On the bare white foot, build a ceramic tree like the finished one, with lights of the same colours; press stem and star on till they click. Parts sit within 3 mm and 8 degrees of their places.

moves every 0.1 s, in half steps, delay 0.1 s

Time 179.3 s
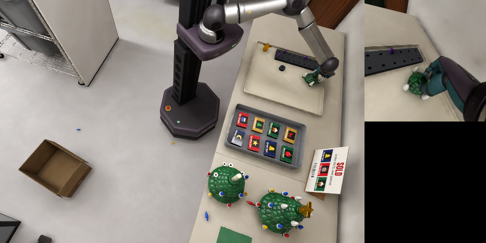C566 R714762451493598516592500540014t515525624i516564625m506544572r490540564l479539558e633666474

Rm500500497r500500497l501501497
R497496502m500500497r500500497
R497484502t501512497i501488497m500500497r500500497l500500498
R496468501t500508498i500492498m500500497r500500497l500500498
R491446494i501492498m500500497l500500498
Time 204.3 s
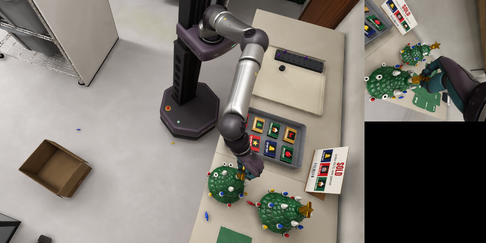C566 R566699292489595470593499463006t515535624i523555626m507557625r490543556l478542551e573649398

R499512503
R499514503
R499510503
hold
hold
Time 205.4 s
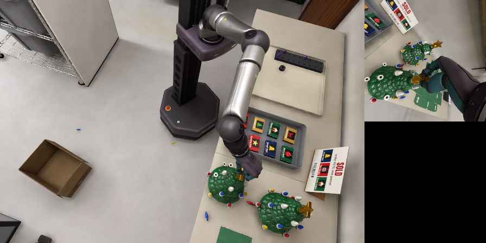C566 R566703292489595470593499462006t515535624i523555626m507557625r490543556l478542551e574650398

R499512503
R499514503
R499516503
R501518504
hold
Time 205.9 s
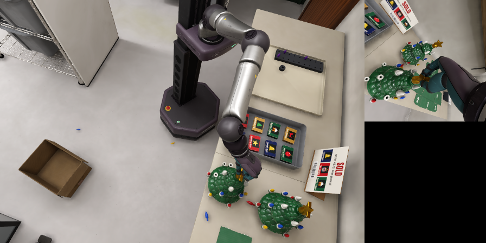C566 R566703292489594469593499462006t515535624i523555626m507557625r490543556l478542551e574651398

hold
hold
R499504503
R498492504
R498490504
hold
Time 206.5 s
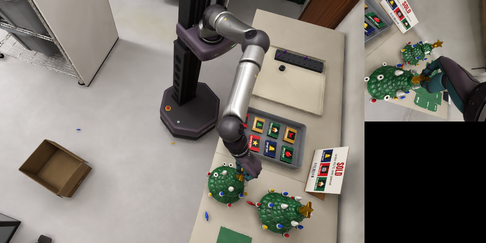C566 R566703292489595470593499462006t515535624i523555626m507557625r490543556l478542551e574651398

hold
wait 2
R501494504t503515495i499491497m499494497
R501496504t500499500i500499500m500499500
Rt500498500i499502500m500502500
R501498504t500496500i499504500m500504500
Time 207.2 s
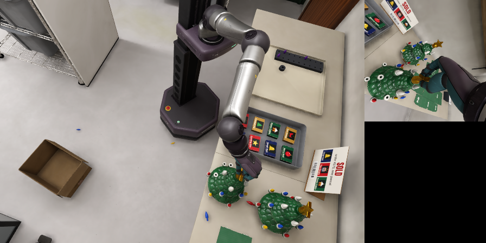C566 R566703292489595470593499462010t515533625i524557627m507558626r490543556l478542551e574650398

Rt500491499i500513499m500510499r500499502l500499501
R499494503t500480499i500523498m500521499r500498506l501497503
R499472503t500483500i500520499m499518500r500499504l500499504
R499442503i500511499r500497504l500499503
R492408506i500503500r500499505l501499505
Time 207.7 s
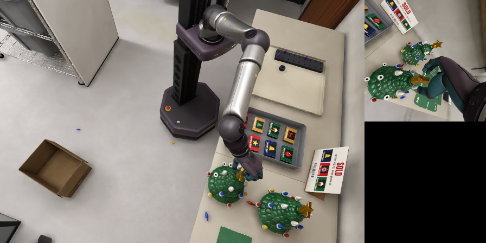C566 R566699292489595470593499462051t515514624i523580625m507580625r490541561l478540554e573649398

R476390511501500502500
R440410521503502505500r500501503l501500504
R403446531508502509500r500500502
R379490538512502511500t500501500r500500501
R370522539513502513500
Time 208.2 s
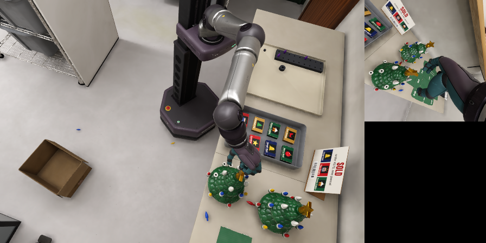C566 R553684296485595473592504462053t515513624i523581625m506580625r490540566l479539560e565645399

R373550540514504514500
R380570540514504514500
R389586539516504516500
R396596536516502516500
R402604534516502516500
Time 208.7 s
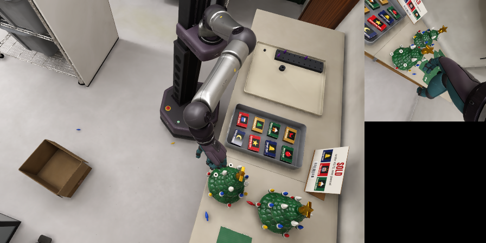C566 R528699304474595484590517461052t515513624i523581625m506580625r490540566l479539560e559648395

R406608532514502514500
R409610532514504514500
R412614530514504514500
R415614531513504515500
R420612527513502515500
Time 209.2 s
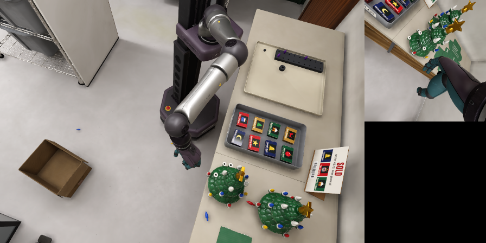C566 R509722310464593494587531461052t515513624i523581625m506580625r490540566l479539560e554659391

R432598524511502512500
R444580521
R464550515
R481528511501500502500
hold
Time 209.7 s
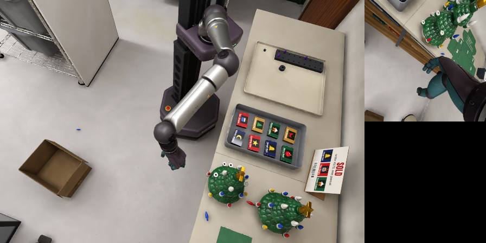C566 R498737314460591499585537462052t515513624i523581625m506580625r490540566l479539560e550667388

hold
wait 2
E502500
E516503
E542509
E576516
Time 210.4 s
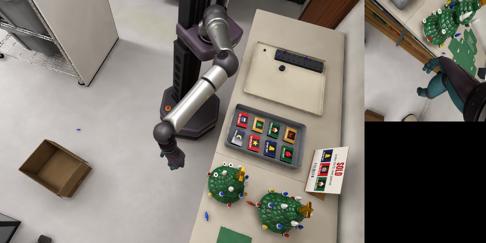C566 R498738314459591499585537462052t515513624i523581625m506580625r490540566l479539560e550667388

E607522
E631526
E644529
E644529
E632527
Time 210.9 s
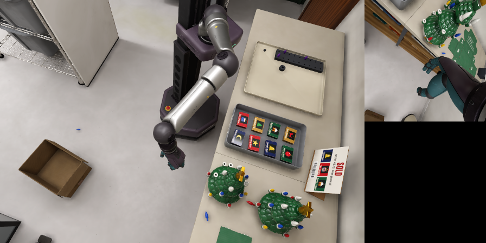C566 R498738314459591499585537462052t515513624i523581625m506580625r490540566l479539560e550667388

E608522
E575515
hold
hold
hold
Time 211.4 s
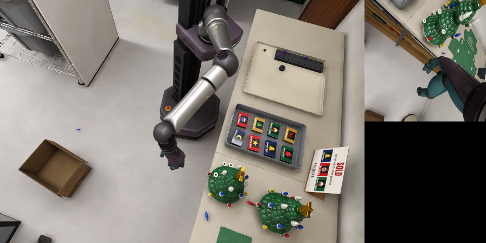C566 R498738314459591499585537462052t515513624i523581625m506580625r490540566l479539560e550667388

hold
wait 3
E496500
E484498
E463496
E438494
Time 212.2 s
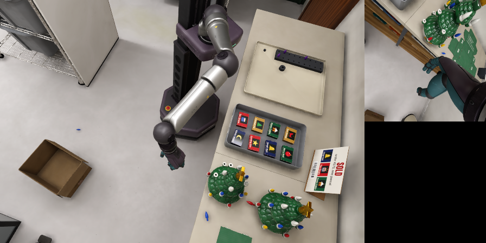C566 R498738314459591499585537462052t515513624i523581625m506580625r490540566l479539560e550667388

E413491
E389489
E368486
E350485
E336483
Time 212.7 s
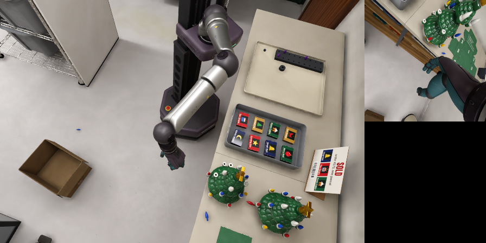C566 R498738314459591499585537462052t515513624i523581625m506580625r490540566l479539560e550667388

E327482
E321482
E320482
E324482
E332483
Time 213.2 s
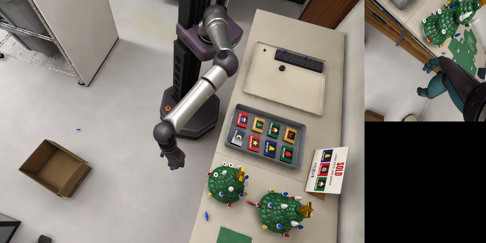C566 R498738314459591499585537462052t515513624i523581625m506580625r490540566l479539560e550667388

E345484
E361485
E381487
E403490
E429493
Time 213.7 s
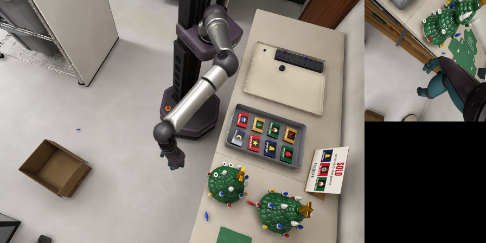C566 R498738314459591499585537462052t515513624i523581625m506580625r490540566l479539560e550667388

E456496
hold
hold
hold
hold
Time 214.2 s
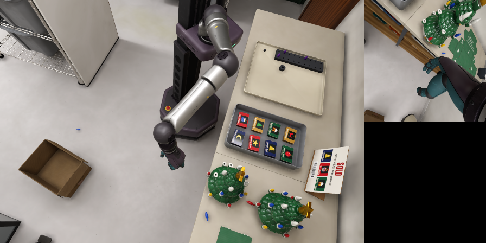C566 R498738314459591499585537462052t515513624i523581625m506580625r490540566l479539560e550667388

hold
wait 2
B496499500
B487499500
B476499500
B465498500
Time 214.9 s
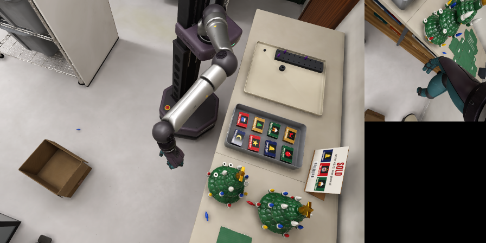C566 R495738317459591499585538462052t515513624i523581625m506580625r490540566l479539560e546667392

B455498499
B446497499
B440497500
B437497500
B435497499
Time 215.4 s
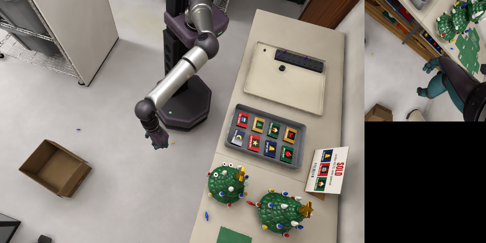C566 R476737341459591499585537462052t515513624i523581625m506580625r490540566l479539560e528667415

B435497499
B437497500
B441498500
B447498500
B455498500
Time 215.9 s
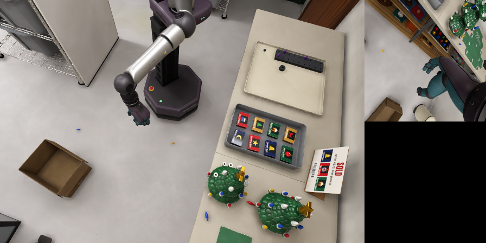C566 R455737367459591499585537462052t515513624i523581625m506580625r490540566l479539560e507667441

B465498500
B475499499
B486499499
hold
hold
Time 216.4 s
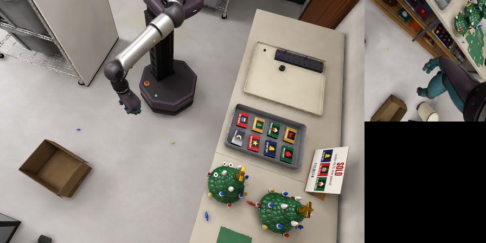C566 R447737377459591499585537462052t515513624i523581625m506580625r490540566l479539560e500667450

hold
hold
hold
hold
hold
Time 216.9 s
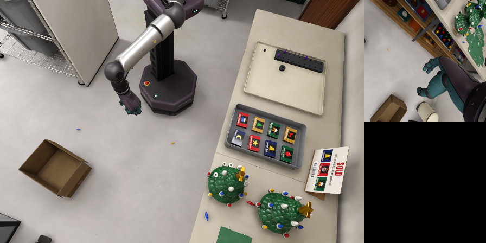C566 R447737376459591499584537462052t515513624i523581625m506580625r490540566l479539560e500667450

hold
Rt500499500
Rt500495501i499506501m499490496
Rt500486501i496515501m499474482
Rt500479499i494521499m499467464
Rt500481498i493518497m500476460
Rt500488498i497510498m501490471
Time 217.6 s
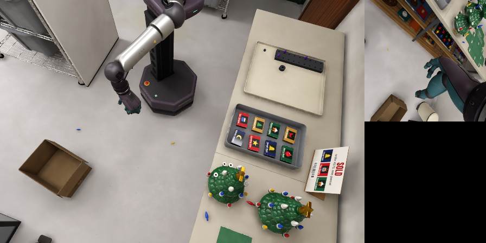C566 R447738376459591499585537462063t515496625i519600626m505549597r490540566l479539560e500667450

Ri497503499m501498485
Ri499500500
hold
Rm500500499
R506502500497500497500
R519512494492498490500
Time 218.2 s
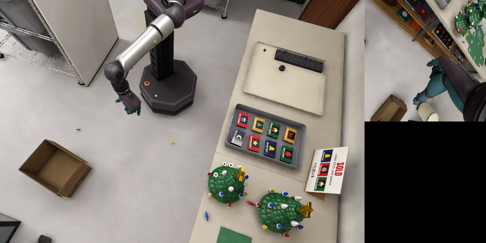C566 R447738376459591499585537462072t515488623i515605624m506544575r490540566l479539560e500667450

R534524488486496482500
R551534483478496474500
R568544476471496467500
R581550471462500462500e513502499
R590554467456504458500e514506498
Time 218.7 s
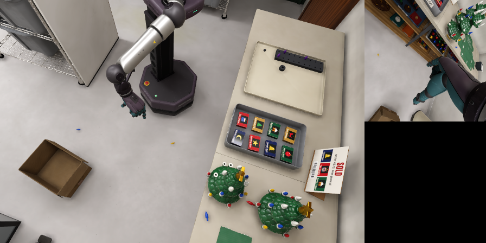C566 R457744372474596486590519460072t515488623i515605624m506544574r490540566l479539560e501667450

R595558467454512457500
R594560471452520457500
R590566482453528459500
R585572495459538463500
R576582511467546468500e518502501
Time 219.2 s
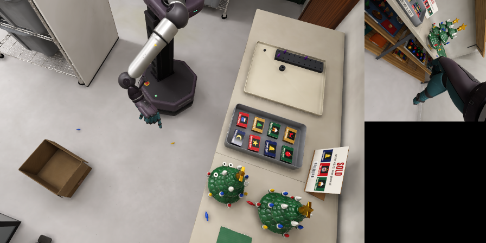C566 R477757364499590457584477451072t515488623i515605624m506544574r490540566l479539560e505668450

R568592532479552476500e518502501
R563604556490556482500e516500502
R561614583504556488500e518502501
R563622608515554494500e518502501
R565622629527550497500e518502501
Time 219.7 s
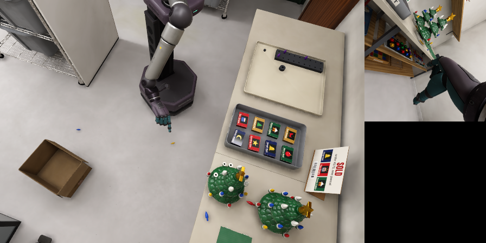C566 R491777373494585448556460428072t515488623i515605624m506544574r490540566l479539560e508668450

R568618647535544501500e518504501
R570606657540536503500e520502502
R569590660543528504500e516500502
R563574651542520502500e512500502
R557558637538514502500e512500502
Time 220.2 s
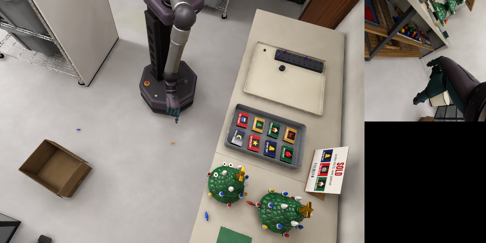C566 R504800404482595474533481408072t515488623i515605624m506544574r490540566l479539560e511669451

R548542614533510501500e507500501
R536528587524506501500e507500501
R521514556515504500500e503498501
R510506530509502501500e503500501
hold
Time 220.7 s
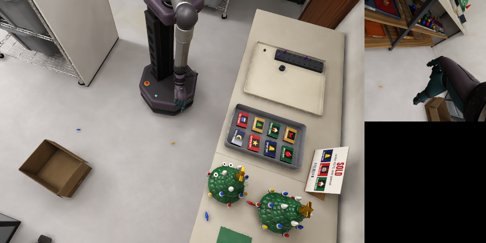C566 R512808424480598493528499404072t515488623i515605624m506544574r490540566l479539560e513669451

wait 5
R500500500
hold
R500500500
hold
hold
hold
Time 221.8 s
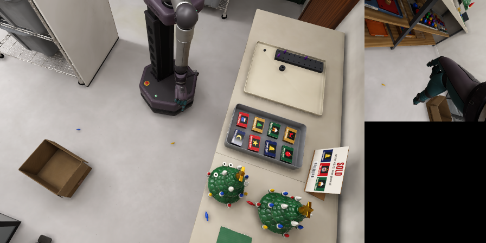C566 R512808424480598495527500404072t515488623i515605624m506544574r490540566l479539560e513669451

R498502501
R498508501e500510500
R499518503e500520500
R499526503e500528500
R501534502e500536500
R500542500e500544500
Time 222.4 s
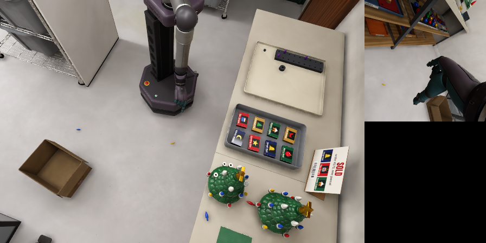C566 R512812424480598495527500404072t515488623i515605624m506544574r490540566l479539560e513673451

R500550500e500552500
R498556501e500558500
R499564503e501566497
R499560503e501562497
R501556502e501558497
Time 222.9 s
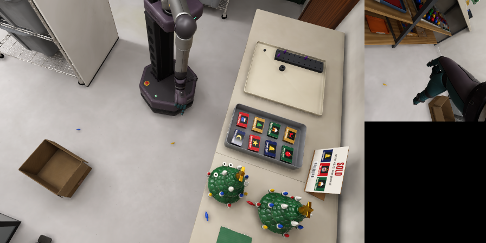C566 R512824425480598495527500404072t515488623i515605624m506544574r490540566l479539560e513685451

R500548500e500550500
R500550500e500552500
R498548501e501550502
R499554503e500556500
R499552503e500554500
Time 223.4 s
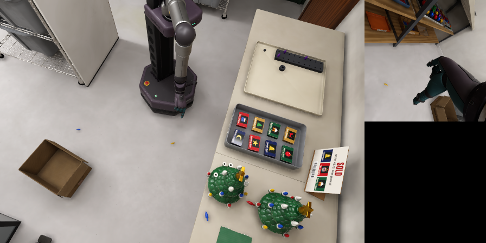C566 R512834424480598495527500404072t515488623i515605624m506544574r490540566l479539560e513695451

R501552502e500554500
R500552500e502554499
R500546500e501548502
R498548501e501550502
R498552501e500554500
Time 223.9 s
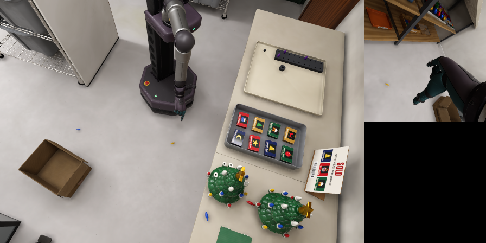C566 R512845424480598495527500404072t515488623i515605624m506544574r490540566l479539560e513706451

R499550503e500552500
R501550502e500552500
R500552500e500556500
R500554500e500556500
R498554501e500556500
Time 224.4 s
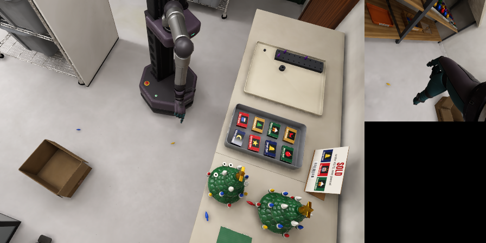C566 R512855424480598495527500404072t515488623i515605624m506544574r490540566l479539560e513715451

R499552503e500554500
R499552503e502554499
R500548500e502550499
R500544500e502546499
R500538500e501540502
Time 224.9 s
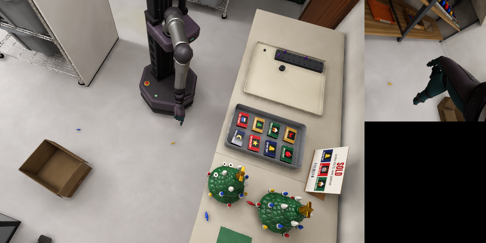C566 R512867424480598495527500404072t515488623i515605624m506544574r490540566l479539560e513728451

R501544502e501546502
R501554502e500556500
R501556502e500558500
R498556501e500558500
R498554501e500556500
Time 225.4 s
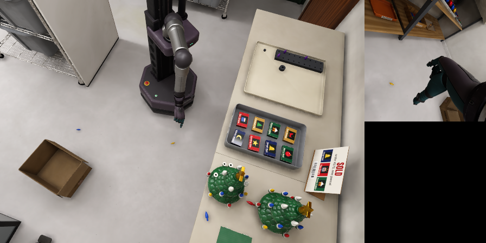C566 R512877425480598495527500404072t515488623i515605624m506544574r490540566l479539560e513738451

R498554501e500556500
R500552500e500554500
R500552500e500554500
R500550500e500552500
R500550500e500554500
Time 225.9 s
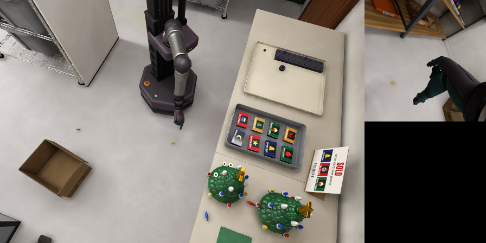C566 R512888424480598495527500404072t515488623i515605624m506544574r490540566l479539560e513749451

R498550501e500552500
R499550503e500552500
R499550503e500552500
R500550500e500552500
R500550500e500550500
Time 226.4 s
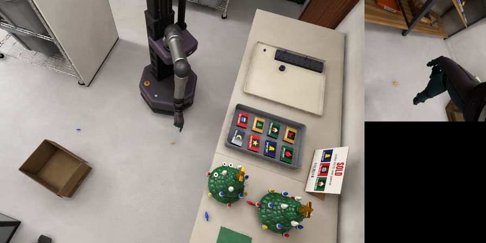C566 R512899425480598495527500404072t515488623i515605624m506544574r490540566l479539560e513760451

R500546500e501548502
R500540500e502542504
R500532500e501534502
R500524500e501526502
R501516502
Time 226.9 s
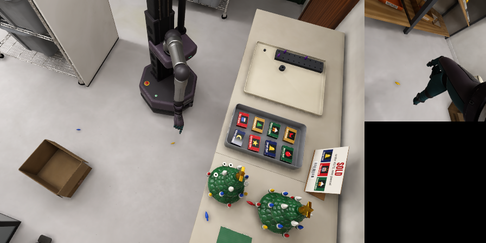C566 R512906424480598494527500404072t515488623i515605624m506544574r490540566l479539560e513767451

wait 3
R498500501
hold
hold
R500502500
R500510500e500512500
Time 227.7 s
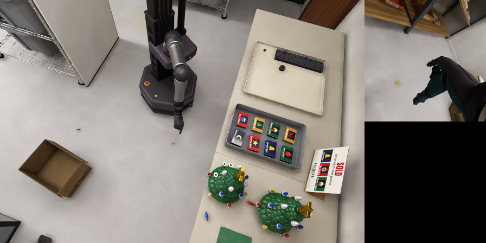C566 R512908425480598495527500404072t515488623i515605624m506544574r490540566l479539560e513769451

R500526500e500526500
R500542500e500544500
R500558500e501558497
R500558500e501560497
R500556500e501558497
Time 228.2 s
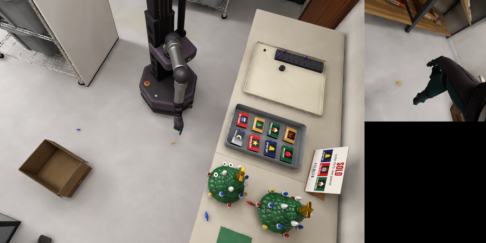C566 R512914424480598495527500404072t515488623i515605624m506544574r490540566l479539560e513775451

R500548500e500550500
R499550503e500552500
R499550503e500554500
R498548501e500550500
R500546500e500548500
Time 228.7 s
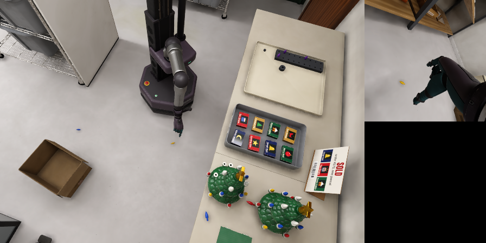C566 R512926425480598495527500404072t515488623i515605624m506544574r490540566l479539560e513788451

R500546500e500548500
R500546500e500548500
R500548500e500550500
R500542500e501544502
R500528500e502530504
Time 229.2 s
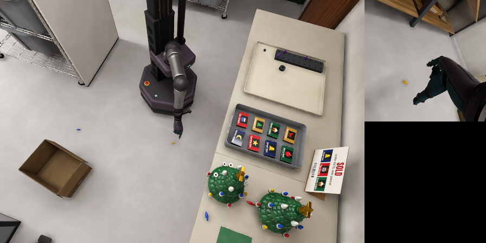C566 R512936424480598495527500404072t515488623i515605624m506544574r490540566l479539560e513798451

hold
hold
hold
hold
R504520498499500503500t500505501i500495501
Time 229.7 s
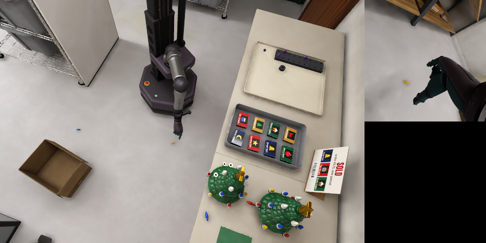C566 R512938424480598494527500404072t515488623i515605624m506544574r490540566l479539560e513799451

R507538497497500508500t500511501i500489501
R511554495494498516500t500514501i500486501
R511558495492498523500t500513500i500487500
R511560495491498525500t500512500i500487500
R511560495492500527500t500512500i500487500
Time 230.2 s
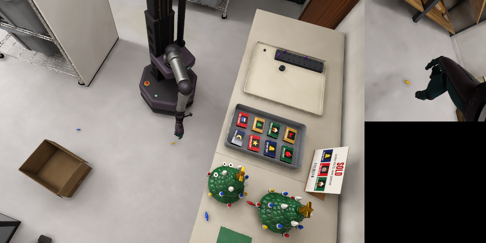C566 R514948423470595491528500404044t515506624i515586625m506544574r490540566l479539560e524810452

R511560495492500527500t500513500i500487500
R510560494492500527500t500511500i500488500
R508562494492500527500t500509500i500493500
R506562493492498527500t500508500i500496500
R506562493492498527500t500502499i500495499
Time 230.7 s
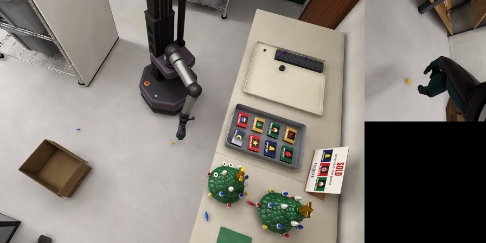C566 R515960422452587486528500404020t515522625i515571625m506544574r490540566l479539560e540827458

R503562492492498527500t502518495i503478494m500500498r500500498l500500498
R499562492492500527500t501507499i501493499m500500499r499500500l500500499
R494560492491500525500t502524493i503481493m500500498r500500498l500500498
R488558492492500523500t499492502i498511503m500500501r500500501l500500501
R482554492494498518500
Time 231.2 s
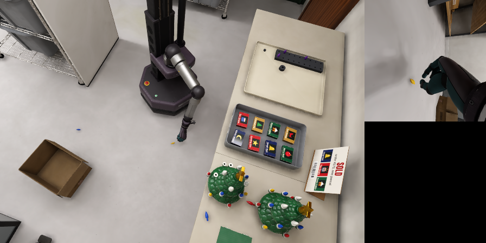C566 R514971420438576482529500404000t516540620i518553621m506544573r490540564l479539558e546841465

R476546490t499486504i497514504
R475536491
R481522495
hold
hold
